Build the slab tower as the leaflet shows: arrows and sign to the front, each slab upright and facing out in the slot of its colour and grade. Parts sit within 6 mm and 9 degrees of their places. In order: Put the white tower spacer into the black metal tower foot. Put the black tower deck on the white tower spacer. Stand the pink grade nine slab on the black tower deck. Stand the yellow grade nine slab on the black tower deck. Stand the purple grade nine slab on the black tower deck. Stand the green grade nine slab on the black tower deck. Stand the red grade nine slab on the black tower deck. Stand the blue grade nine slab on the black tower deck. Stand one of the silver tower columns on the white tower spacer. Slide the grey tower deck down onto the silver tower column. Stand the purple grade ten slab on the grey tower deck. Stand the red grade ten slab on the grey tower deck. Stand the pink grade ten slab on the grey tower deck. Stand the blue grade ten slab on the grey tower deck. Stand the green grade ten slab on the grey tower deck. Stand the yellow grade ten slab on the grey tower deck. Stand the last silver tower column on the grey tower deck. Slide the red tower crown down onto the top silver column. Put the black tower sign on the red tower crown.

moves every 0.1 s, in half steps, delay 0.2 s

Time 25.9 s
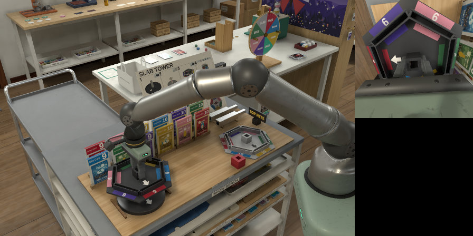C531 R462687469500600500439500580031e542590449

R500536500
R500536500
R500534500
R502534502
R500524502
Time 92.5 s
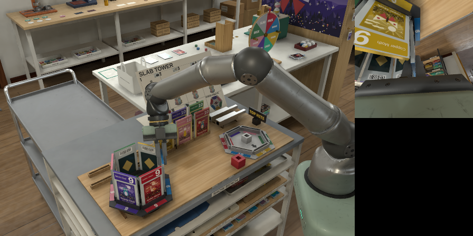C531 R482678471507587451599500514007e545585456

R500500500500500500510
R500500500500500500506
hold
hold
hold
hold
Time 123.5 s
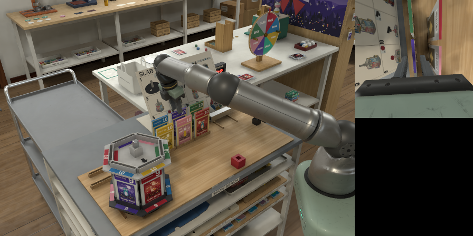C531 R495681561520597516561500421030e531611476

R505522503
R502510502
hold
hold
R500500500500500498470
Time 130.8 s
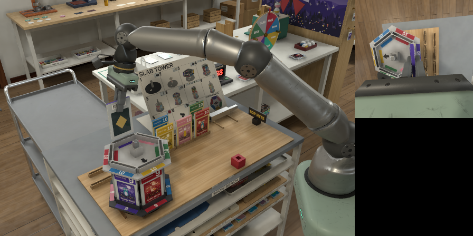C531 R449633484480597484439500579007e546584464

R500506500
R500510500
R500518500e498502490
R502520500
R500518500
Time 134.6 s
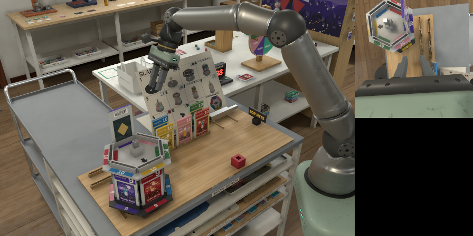C531 R478628513467591475439499579030e569566473

R555550570488500514500
R555552568490500512500
R557550567492500510500
R562550566494500509500
R562554566493500507500
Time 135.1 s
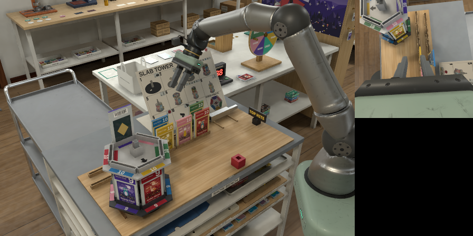C531 R494641533455583466439500579030e574565485

R562556562495500507500e495524550
R561558560495500507500
R561558560495500507500
R560560563495500505500
R559560561495500505500
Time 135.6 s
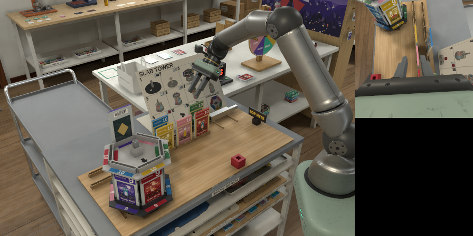C531 R512655550449577461439500579030e574571499

R557556557497500507500
R547550549497500505500
R535540535496500503500
R517528517
R505514505
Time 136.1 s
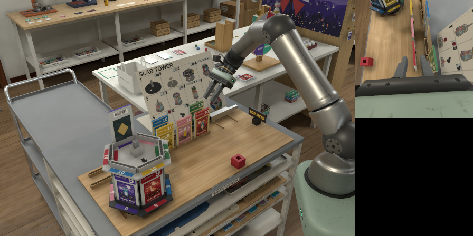C531 R527671566445572457439500579030e576582515

R498506500
hold
hold
R500500500500500502500
R500500500
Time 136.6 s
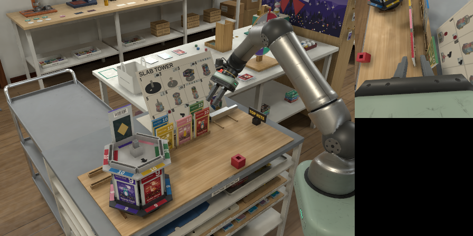C531 R529675569444571457439500579030e576585519

hold
R500500498
R497506492
R489514486
R480526479e481508493
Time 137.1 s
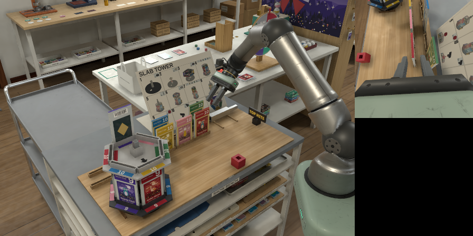C531 R529675568444571457439499579030e576585519

R471536477
R470540477
R474536478
R481526483
R486516488
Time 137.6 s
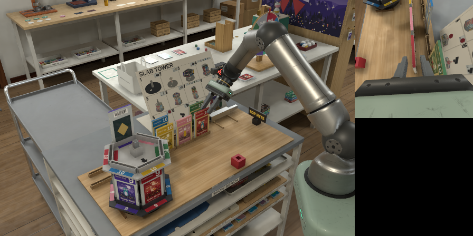C531 R523684562444571457439500579030e572587518

R493508495
hold
hold
R500500500500500498470
hold
hold
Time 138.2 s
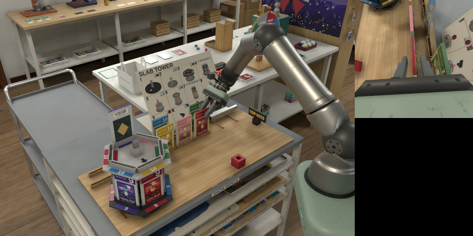C531 R520687560444571457439499579030e570588517

hold
hold
hold
R500490500
R500476500
R500456500
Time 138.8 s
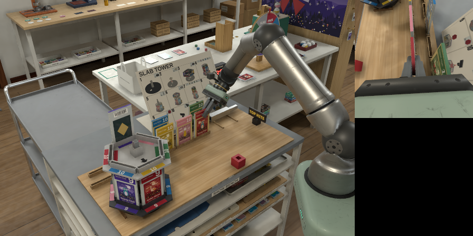C531 R520687560444571457439500579007e570588517

R502440500
R507426493498504500500
R512414486498510500500
R516408473500518500500e534434437
R516410463500524500500
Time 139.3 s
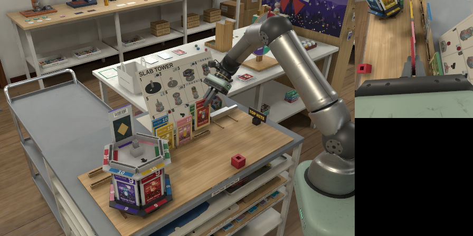C531 R521671559443571458441501581007e573581512

R506418456500530500500
R496426454500534500500
R478436453500536500500
R461446454500536500500
R443454455500534500500
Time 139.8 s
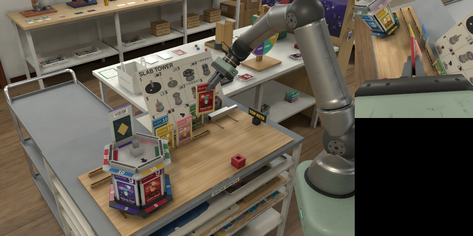C531 R522649548434571475465500594007e586563492

R431456455500534500500
R423460457500534500500
R419464455500536500500
R416466452500536500500
R418466451500534500500
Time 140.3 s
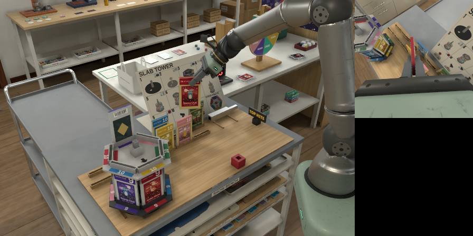C531 R505636536430571499498500600007e596555474

R424468450500532500500
R427468446500534500500
R437468442500532500500
R447470442498530502500
R459470440498532502500
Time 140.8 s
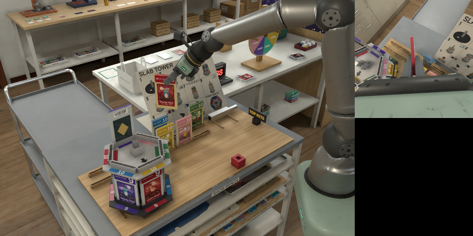C531 R483627522434572521530499595007e595554465

R470470434500532500500
R477468429500532500500e489506447
R482468422500534500500e490508445
R487468417500536500500
R491474412500536500500
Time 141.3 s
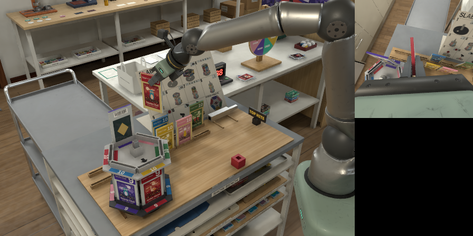C531 R474619504442571540556500583007e591555452

R489482417500536500500
R483492424500536500500
R473502428500536500500
R462514436500536500500
R452524446500536500500
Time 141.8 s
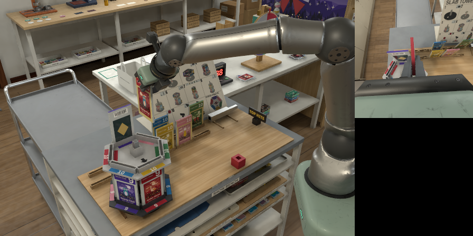C531 R470613482459571557581500559007e584561434

R441532454500536500500
R436538460500534500500
R433544467500532500500
R437544475500528500500
R448538483500520500500
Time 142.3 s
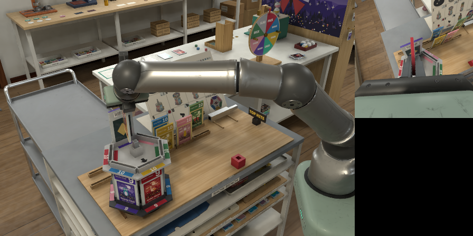C531 R455621468481571568596500528007e560581421

R466528490500512500500
R483520495500506500500
R494514499
R500506500
hold
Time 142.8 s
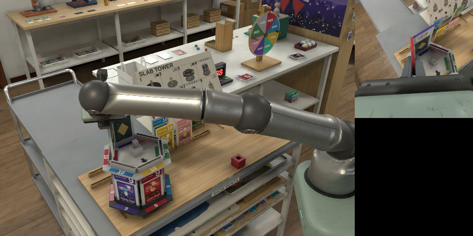C531 R445630464491571570599499513007e540602427

hold
R500500500
R498500500500500500508
R492502503
R489506508
R485510509500502502500
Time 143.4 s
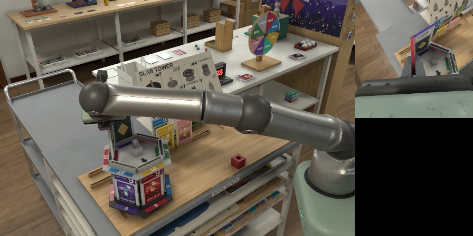C531 R445631464491571570599499514007e540602427

R487512508
R493512505
R498508500
R500508498
R500510500
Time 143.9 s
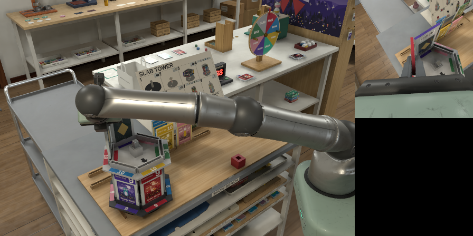C531 R442633466491571570599500513007e537606430

R500516500
R502520500
R500518500
R500510500
hold
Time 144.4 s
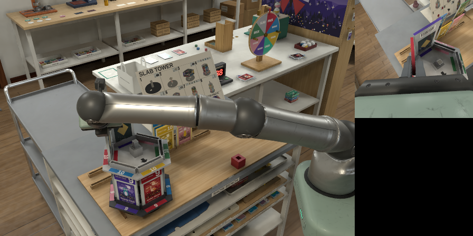C531 R442637466491571570599500513007e537606428

hold
hold
R500500500500500500510
R500500500500500500506
hold
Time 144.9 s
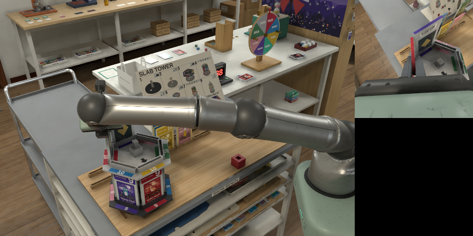C531 R442638466491571570599500513010e538606427

hold
hold
hold
R502498489500500500517
R504494475
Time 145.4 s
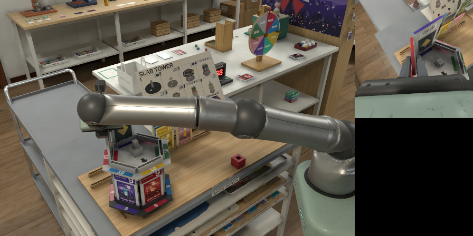C531 R442638466491571570599500513013e538606427

R506488454
R506484442
R508484442
R508488452
R513492471498502500500
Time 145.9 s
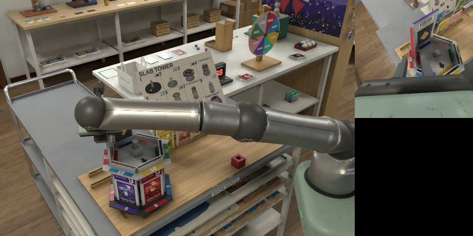C531 R444635456491571570599500513030e538607425

R521500490496506499500
R540504507492510499500
R558512516486514498500
R579514525482520499500
R587522533480524500500e562430483
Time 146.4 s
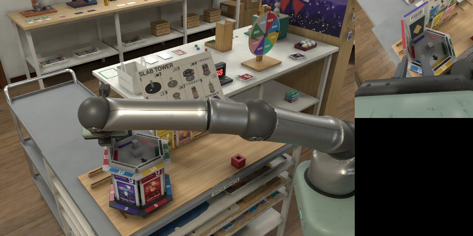C531 R451635452495574567600500507030e542604421

R591524543478526502500
R588524551478528502500
R576528564480528502500
R563530570482528501500
R550530578482528503500
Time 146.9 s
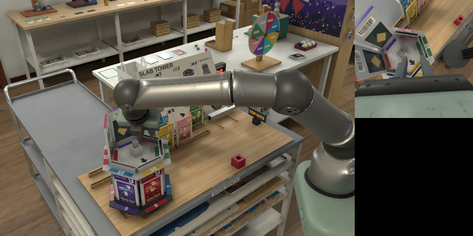C531 R474641463508586550599501483030e558584419

R536530589485526505500
R523530593489524504500
R514530593490522504500
R514532593489522504500
R519532594487524506500
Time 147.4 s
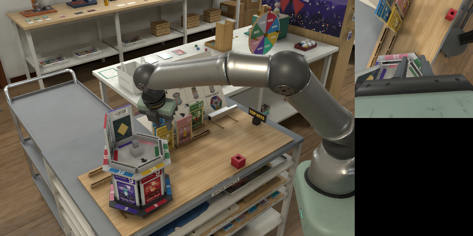C531 R485650487515592535591500460030e559578429

R524534591487524508500
R528534589486524511500
R528536589486522511500e483504556
R526536589486522513500e482508560
R525536587486520513500
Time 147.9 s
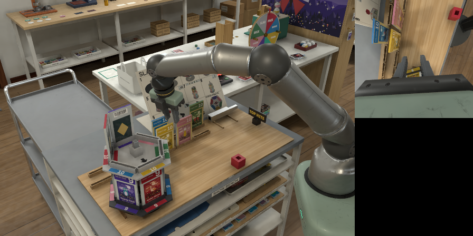C531 R492659512514597519580500440030e552579445

R526536589486520513500
R524538587488520512500
R521536582490518512500
R518530566492516512500
R513524551494512509500
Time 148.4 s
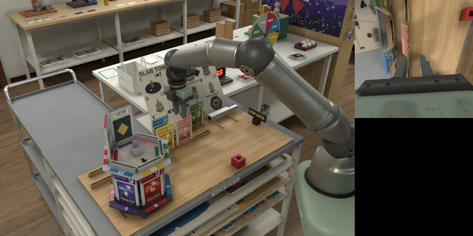C531 R498670536506600505567500425030e548582464

R507518529497506505500
R502514512498502502500
R500508502
hold
hold
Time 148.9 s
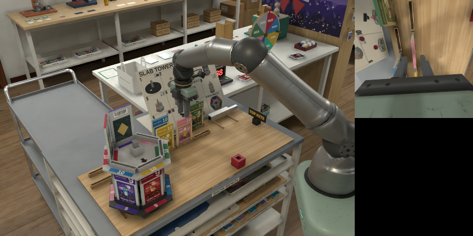C531 R501675546500600500561500421030e547585474

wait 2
R500506502
R500516502
R500532500
R500542500
R500542500
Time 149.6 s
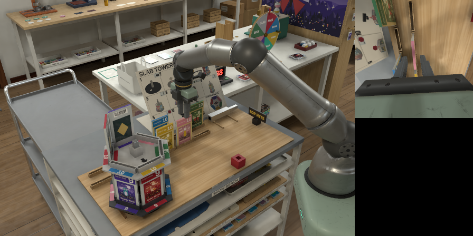C531 R501677546500600500561500421030e546586475

R500540500
R500530500
R500520502
hold
hold
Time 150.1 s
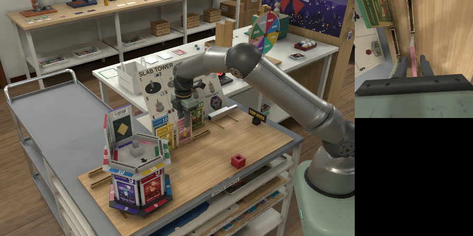C531 R501688546500600500561500421030e543590476

R500500498500500500470
hold
R500500500
hold
hold
